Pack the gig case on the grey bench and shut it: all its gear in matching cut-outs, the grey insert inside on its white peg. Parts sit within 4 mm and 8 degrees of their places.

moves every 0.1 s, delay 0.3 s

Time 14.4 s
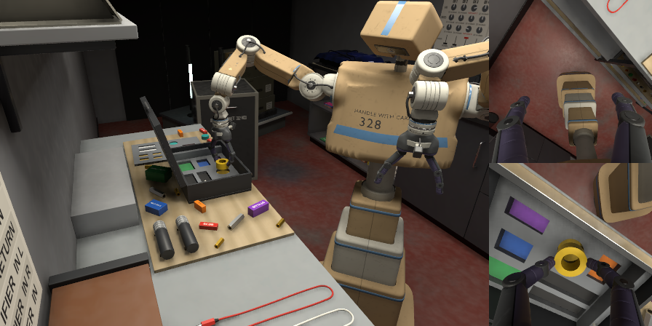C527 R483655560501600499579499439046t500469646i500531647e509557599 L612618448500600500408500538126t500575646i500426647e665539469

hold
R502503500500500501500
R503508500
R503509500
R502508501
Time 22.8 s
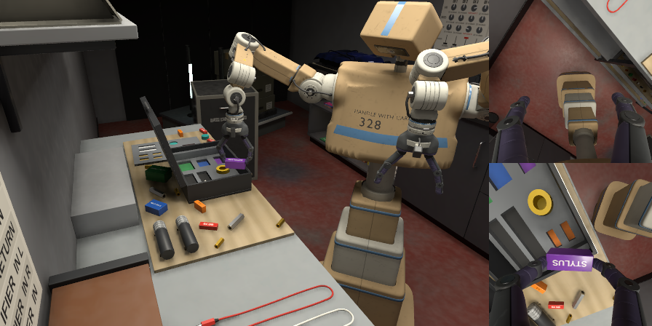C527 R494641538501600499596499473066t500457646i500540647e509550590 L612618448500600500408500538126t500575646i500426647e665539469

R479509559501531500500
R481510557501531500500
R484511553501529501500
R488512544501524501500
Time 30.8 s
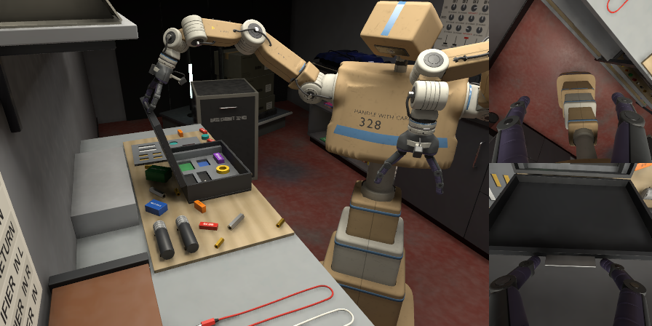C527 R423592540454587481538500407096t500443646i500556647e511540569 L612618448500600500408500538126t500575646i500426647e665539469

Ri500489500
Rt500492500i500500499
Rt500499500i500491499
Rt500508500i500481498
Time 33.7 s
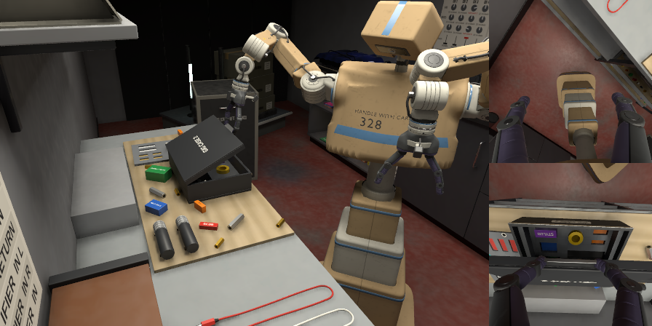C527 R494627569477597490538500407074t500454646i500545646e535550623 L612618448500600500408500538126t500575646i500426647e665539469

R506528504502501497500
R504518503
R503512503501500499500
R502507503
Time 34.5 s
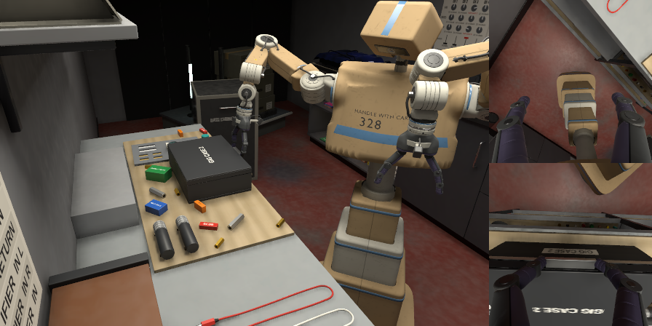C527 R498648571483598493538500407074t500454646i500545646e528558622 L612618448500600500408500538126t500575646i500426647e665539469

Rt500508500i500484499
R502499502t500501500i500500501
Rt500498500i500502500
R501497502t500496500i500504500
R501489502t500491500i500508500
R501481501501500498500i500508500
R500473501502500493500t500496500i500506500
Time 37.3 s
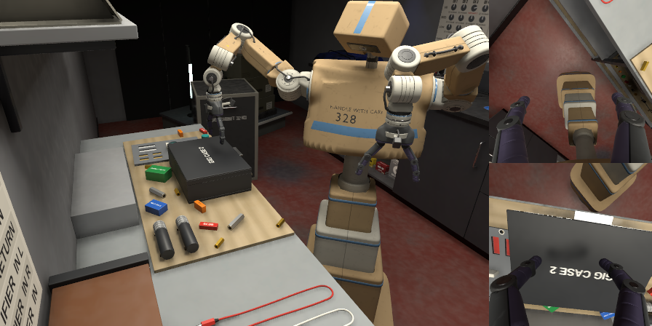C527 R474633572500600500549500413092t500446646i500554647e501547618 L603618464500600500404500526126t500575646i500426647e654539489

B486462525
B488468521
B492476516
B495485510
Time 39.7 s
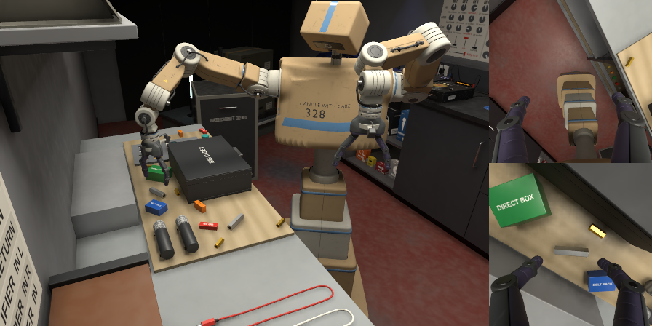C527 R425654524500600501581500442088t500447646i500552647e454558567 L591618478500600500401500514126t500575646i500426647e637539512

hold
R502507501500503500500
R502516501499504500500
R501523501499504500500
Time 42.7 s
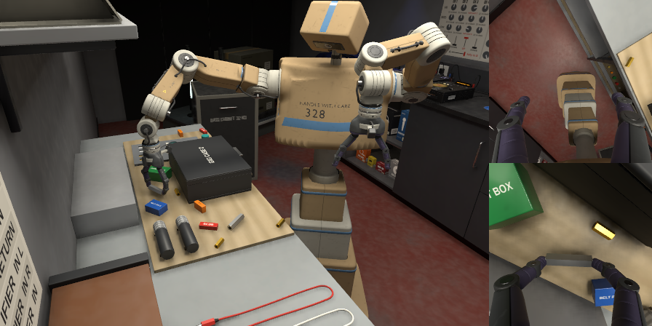C527 R425662524500600499579499439068t500455646i500540646e453563566 L591618478500600500401500514126t500575646i500426647e637539512

R499494508
R500497504
hold
R501498502500499500500
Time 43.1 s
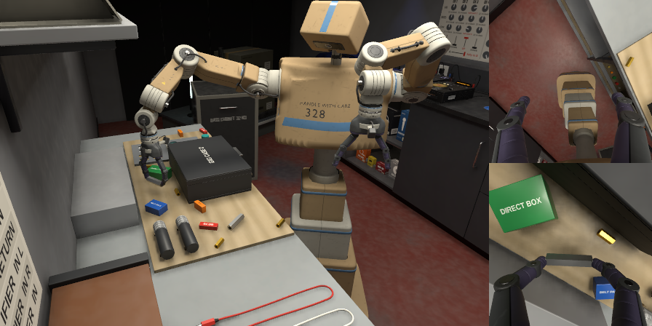C527 R423657529500600500583500444068t500455646i500540647e453560570 L591618479500600500401500514126t500575646i500426647e637539512

hold
hold
hold
R499495509500498501500
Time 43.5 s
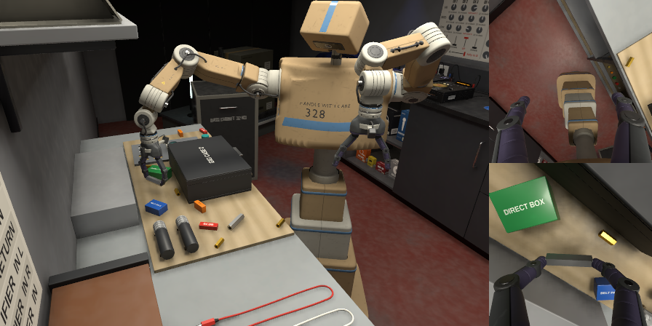C527 R423657529500600500583500444068t500455646i500540647e453560570 L591618479500600500401500514126t500575646i500426647e637539512

R495491518500495501500
R490487531500491500500
R486485543501487500500
R483487552501484500500
R482490556501484500500e503490528
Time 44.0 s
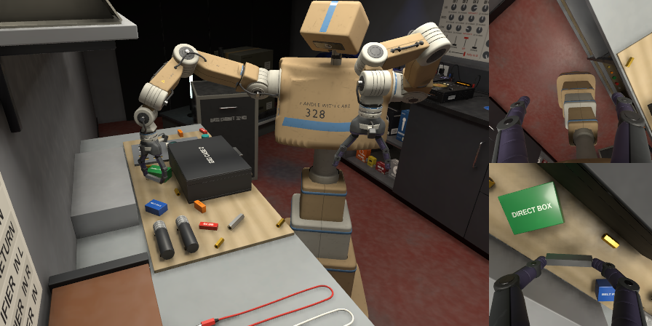C527 R421655534500600500586500448068t500455646i500540647e452559576 L591618478500600500401500514126t500575646i500426647e637539512

R482494557501484500500
R482497558501484500500
R482499558500484500500
R482500559500483500500
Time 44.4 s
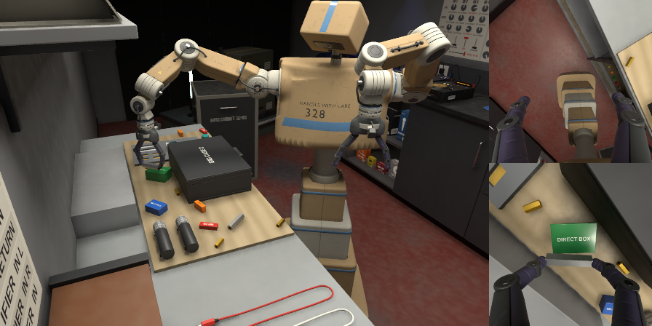C527 R414651555500600500595500469068t500455646i500540647e453555589 L591618479500600500401500514126t500575646i500426647e637539512

R482501560500483500500
R483502559500484500500
R482502560500483501500
R482502559500483501500
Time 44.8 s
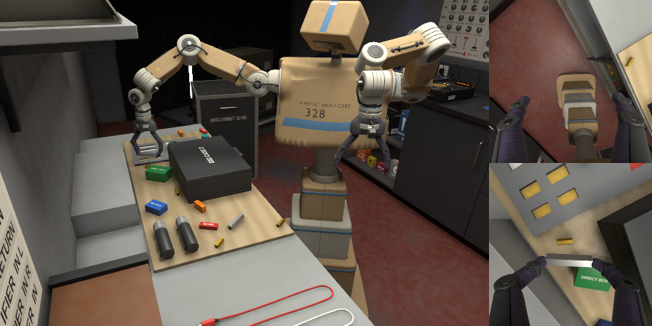C527 R406652578501600500600499492068t500455646i500540647e454554597 L591618479500600500401500514126t500575646i500426647e637539512

R483503558500483501500
R485504553500485501500
R488506543501487502500
R492508532501490502500
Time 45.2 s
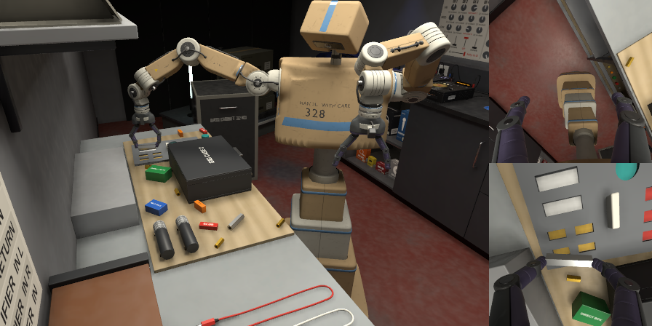C527 R398653603501600499599499517068t500455646i500540647e453560602 L591618479500600500401500514126t500575646i500426647e637539512

R496510517501495501500
R500510505
R501506501
R502502501
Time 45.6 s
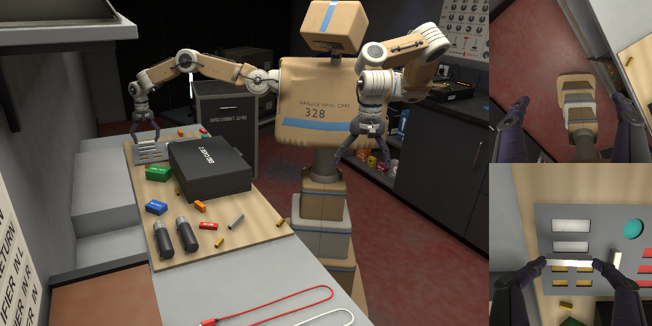C527 R393656618500600499595500533068t500455646i500540647e452567605 L591618479500600500401500514126t500575646i500426647e637539512

hold
hold
hold
hold
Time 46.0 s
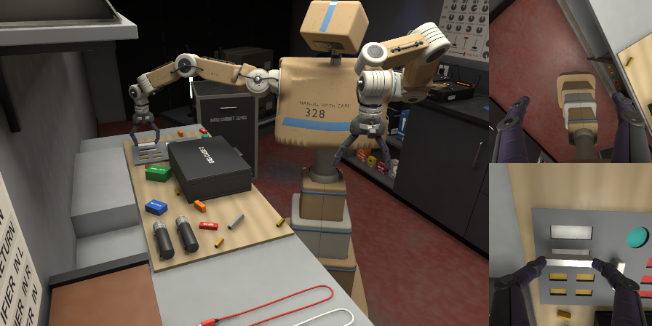C527 R392660619500600500594500534068t500455646i500540647e451570605 L591618478500600500401500514126t500575646i500426647e637539512

hold
R502499500
R502499499
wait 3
R503500500500499500500
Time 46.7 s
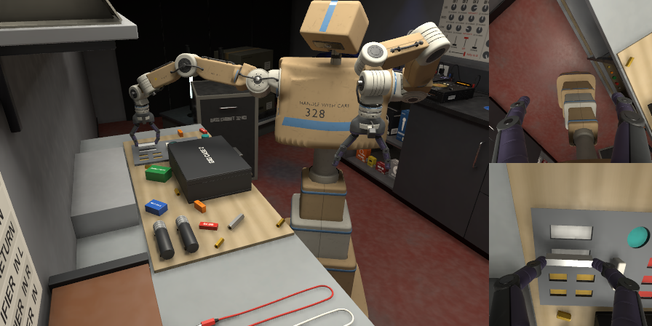C527 R393660619500600500594500533068t500455646i500540647e451570605 L591618479500600500401500514126t500575646i500426647e637539512

R504503500499498500500
R503504499
R503504500
R502505500
R502506500
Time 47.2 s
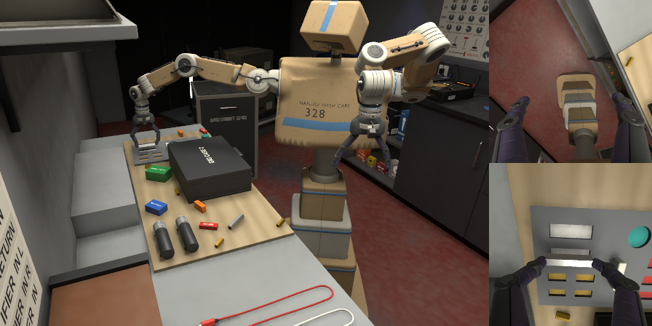C527 R393661619500600499594500535068t500455646i500540647e451571605 L591618479500600500401500514126t500575646i500426647e637539512

R502505500
R502503501
hold
hold
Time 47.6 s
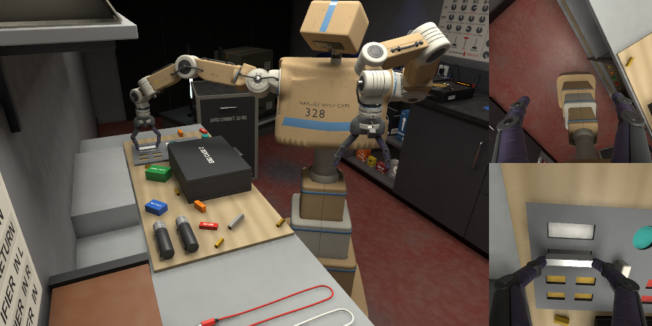C527 R393664619500600499594500535068t500455646i500540647e451572605 L591618479500600500401500514126t500575646i500426647e637539512

hold
R502499501t500506500i500491499
Rt500499500i500499500
Rt500498500i500502500
R501497500t500496500i500504500
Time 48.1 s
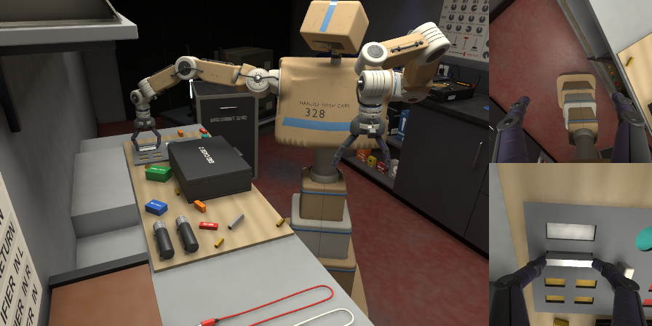C527 R393665619500600499594500535069t500455646i500540647e451573605 L591618479500600500401500514126t500575646i500426647e637539512

R501489500t500493500i500509500
R502482499500499500500i500509500
R505478495500496500500t500499500i500506500
R507481487500492500500
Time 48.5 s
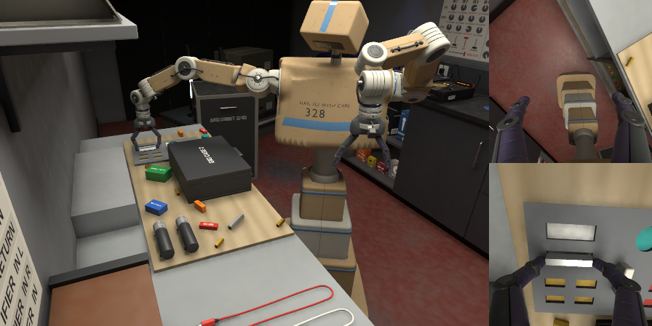C527 R393664619500600499594500535077t500450646i500544647e451572605 L591618479500600500401500514126t500575646i500426647e637539512

R512485472499484499500
R517489457499476499500
R521492447500471499500
R523493444500471500500
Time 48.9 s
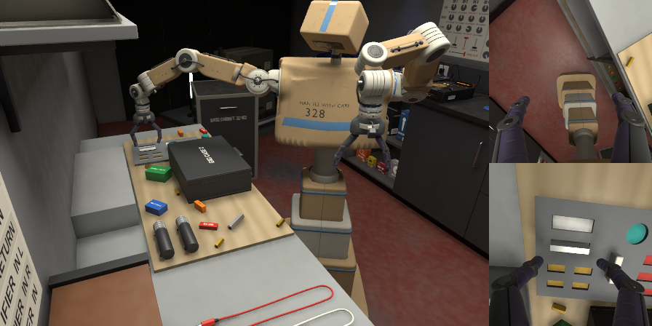C527 R395657615500600500590500543085t500449646i500550647e452566604 L591618479500600500401500514126t500575646i500426647e637539512

R525494443499470500500
R525495443499470499500
R525496445500471499500
R527496445500472500500
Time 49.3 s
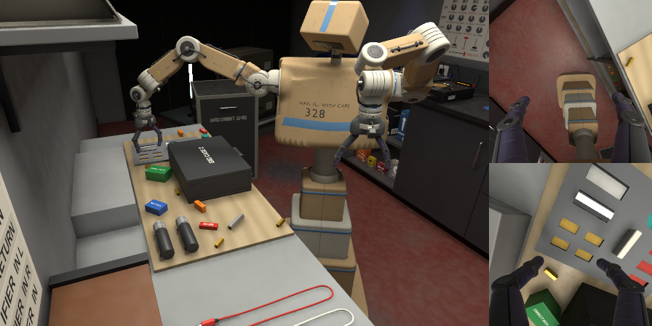C527 R404654589500600500562500579084t500449646i500550647e456551594 L591618478500600500401500514126t500575646i500426647e637539512

R530496445499472500500
R531497447499474499500
R532498448500475499500
R534499449500475500500
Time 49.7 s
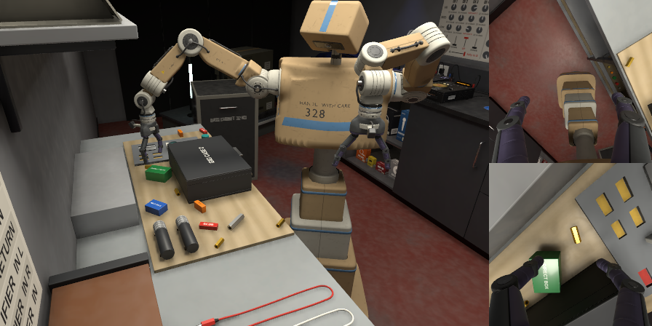C527 R415653566500600501524499597084t500449646i500550647e458545582 L591618478500600500401500514126t500575646i500426647e637539512

R536499449499475500500
R537500451499476500500e507500474
R535502457499479500500e503504480
R532503463499483500500e500508485
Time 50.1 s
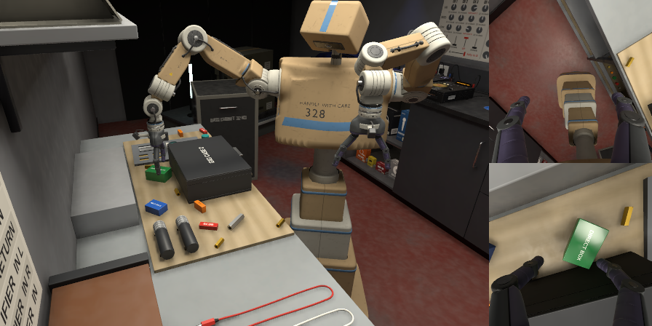C527 R429654543500600502487498599084t500449646i500550647e462542569 L591618478500600500401500514126t500575646i500426647e637539512

R524501475499489500500e499507490
R516500486499493499500e498506495
R509499493e497505499
R504499497499499500500e496505501
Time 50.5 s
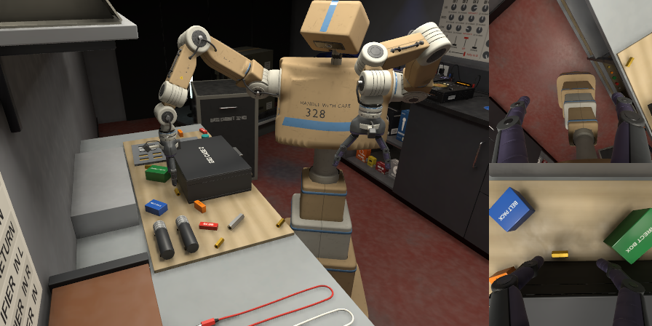C527 R441655528499600501463499593084t500449646i500550647e463544563 L591618478500600500401500514126t500575646i500426647e637539512

hold
hold
hold
hold
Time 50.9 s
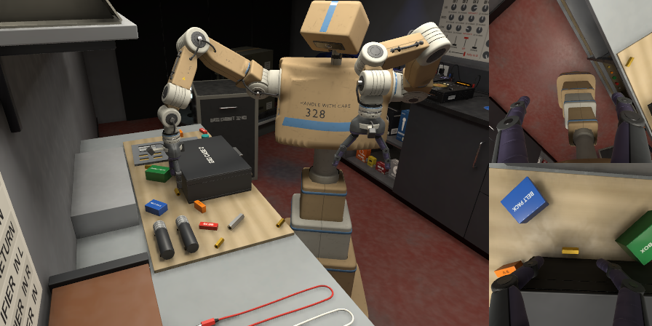C527 R443655525500600500460500592084t500449646i500550647e462545563 L591618479500600500401500514126t500575646i500426647e637539512

hold
R501498502
hold
R501498502
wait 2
R501507501t500508500i500494500
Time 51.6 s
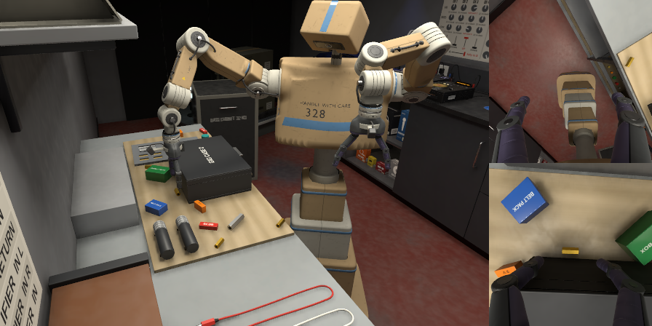C527 R443655526500600500460500592084t500449646i500550647e462545563 L591618478500600500401500514126t500575646i500426647e637539512

R502516500499500500500t500514500i500488500
R502522501
R501523501t500507500i500488500
R501517501t500503500i500495500
R501509501t500504500i500495500
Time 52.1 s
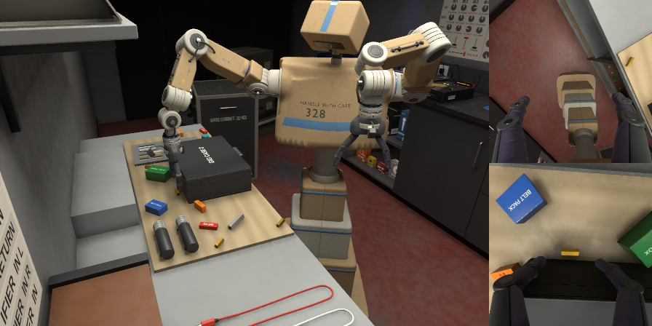C527 R443660526500600500460500592068t500459646i500543647e460549562 L591618478500600500401500514126t500575646i500426647e637539512

Rt500503499i500496499
Rt500508499i500488498
Rt500503499i500495499
Rt500500501i500501501
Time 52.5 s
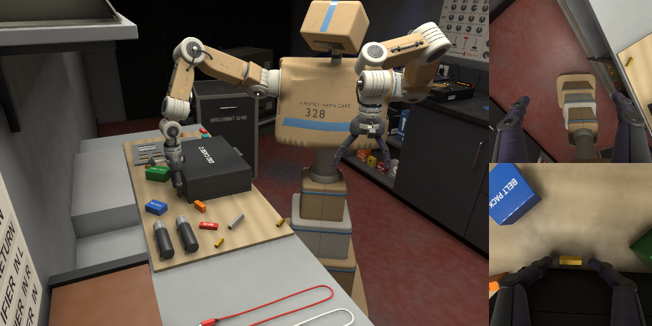C527 R443667526500600500460500592054t500464646i500535647e459552560 L591618478500600500401500514126t500575646i500426647e637539512

Rt500504501i500497501
Rt500510501
Ri500495500
Rt500506500i500495500
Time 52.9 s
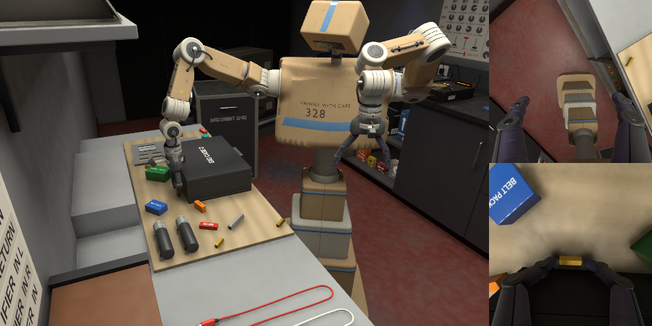C527 R443667526500600499460501592046t500468646i500530646e459552560 L591618478500600500401500514126t500575646i500426647e637539512

Rt500501499i500498499
Rt500506497i500489497
Rt500513495i500481494
Rt500516494i500477492
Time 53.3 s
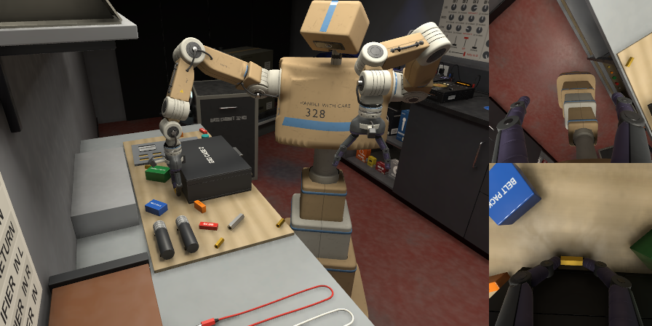C527 R443667526500600499460501592033t500477647i500527647e459552560 L591618478500600500401500514126t500575646i500426647e637539512

R502497501
R502490501t500515495
R500482501
R494478506501503499500
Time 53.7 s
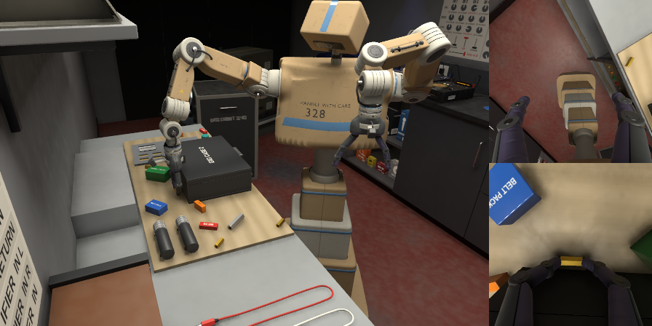C527 R443667526500600499460501592030t500478645i500525646e459552560 L591618478500600500401500514126t500575646i500426647e637539512

R489480510501507499500
R489486510501507499500
R493492507500504499500
R497496504500502500500
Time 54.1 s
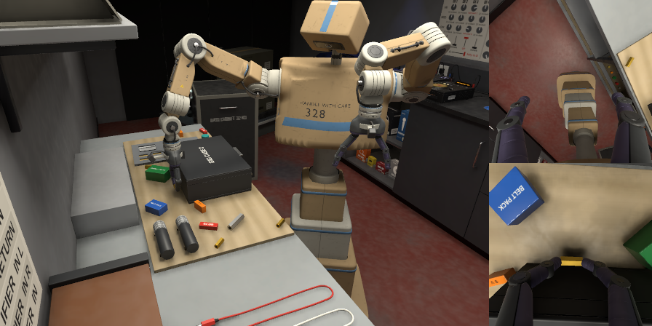C527 R441660527501600500463500593030t500478645i500525646e460548564 L591618478500600500401500514126t500575646i500426647e637539512

R500497502
hold
hold
R494494508501505500500
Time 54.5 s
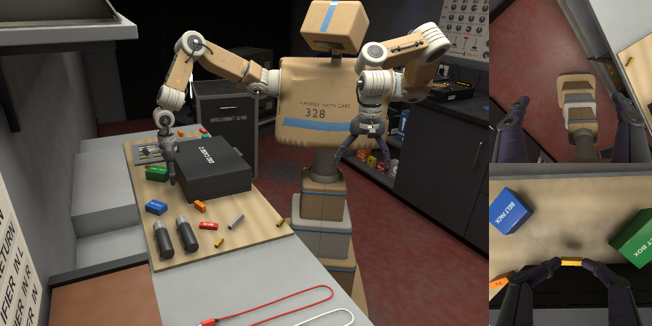C527 R438658529501600500469501595030t500478645i500525646e460548566 L591618479500600500401500514126t500575646i500426647e637539512

R486490516501511500500
R477486530500520500500
R472485542500527501500
R468487551500533501500
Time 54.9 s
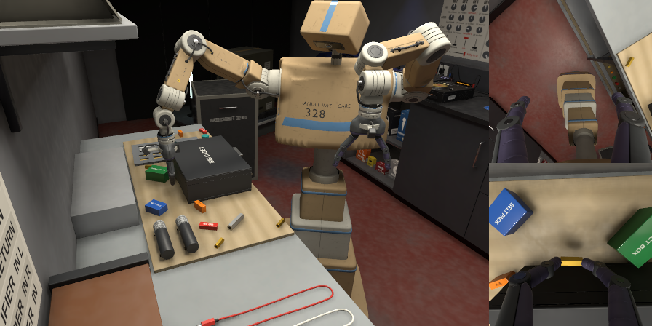C527 R437657530501600500471500596030t500478645i500525646e460547566 L591618478500600500401500514126t500575646i500426647e637539512

R466492554500536501500
R465497556501537501500
R465500557501537501500
R467502556501537501500
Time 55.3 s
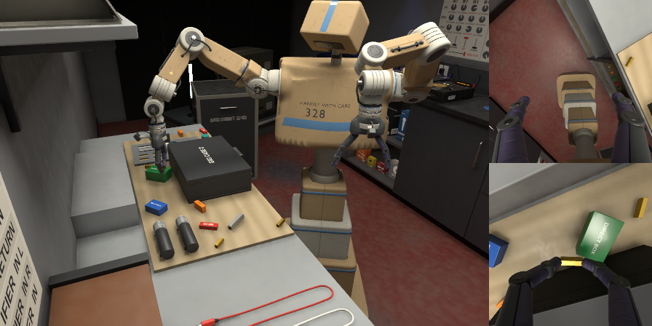C527 R426652546501600500507500600030t500478645i500525646e458546579 L591618479500600500401500514126t500575646i500426647e637539512

R467503556500537501500
R468504554500536501500
R469505552501535501500
R473507545501530501500
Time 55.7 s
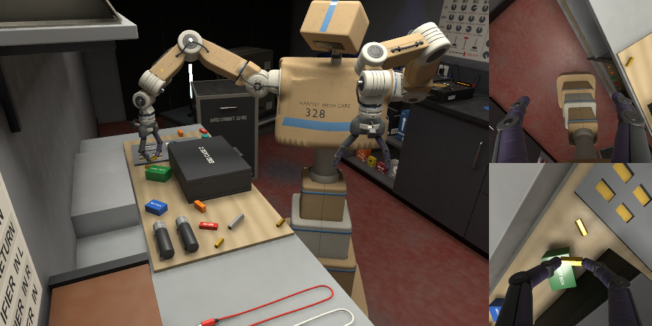C527 R409653572501600500563500578030t500478645i500525646e455552594 L591618479500600500401500514126t500575646i500426647e637539512

R480509534501523501500
R490511519501513501500
R497511508501505501500
R501507502500501501500
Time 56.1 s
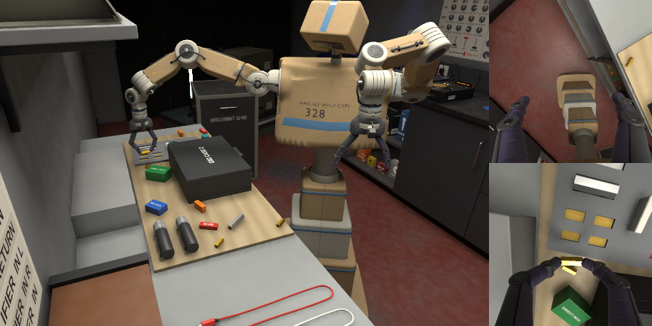C527 R397656591500600499591500542030t500478645i500525646e451563597 L591618479500600500401500514126t500575646i500426647e637539512

hold
R502500501
hold
hold
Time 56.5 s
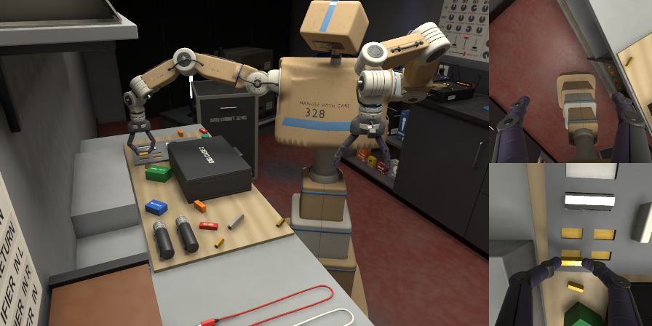C527 R395660595500600500594500534030t500478645i500525646e450566597 L591618478500600500401500514126t500575646i500426647e637539512

hold
hold
hold
R502498500
hold
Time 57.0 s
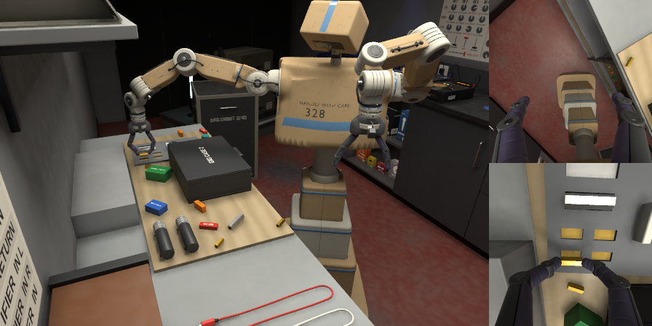C527 R395661595500600500594500534030t500478645i500525646e450566597 L591618479500600500401500514126t500575646i500426647e637539512

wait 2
R502502501500500499500
R502507501
R501509501
R501507501
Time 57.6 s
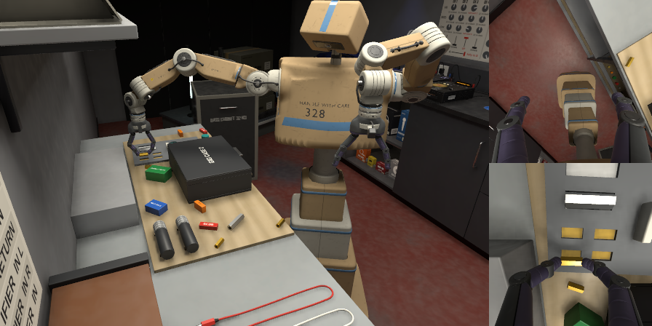C527 R395661594500600500594500534030t500478645i500525646e450567597 L591618479500600500401500514126t500575646i500426647e637539512

R502504501
R502501501
hold
hold
